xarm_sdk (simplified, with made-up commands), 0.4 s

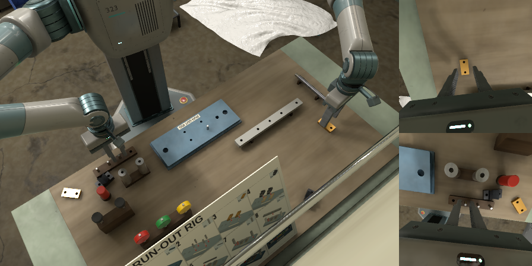R 415 -220 48, 0 0 -100, 16 -99 0, 26. L 626 455 59, 0 0 -100, 24 -97 0, 46. Base. Camera 959 -162 977, -46 20 -87, 45 89 -4
right.set_servo_cartesian([415.2, -219.6, 47.6, 179.9, 0.0, 9.1])
right.set_gripper_position(170)
left.set_servo_cartesian([625.8, 455.4, 59.2, 179.8, 0.1, 13.9])
left.set_gripper_position(304)
base.move(0.0, 0.0, 0.0)

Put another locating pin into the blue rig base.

right.set_servo_cartesian([415.0, -220.0, 41.9, 179.9, -0.2, 9.1])
left.set_servo_cartesian([625.5, 455.3, 59.4, 179.8, 0.1, 13.9])
base.move(0.0, -0.1, 0.0)
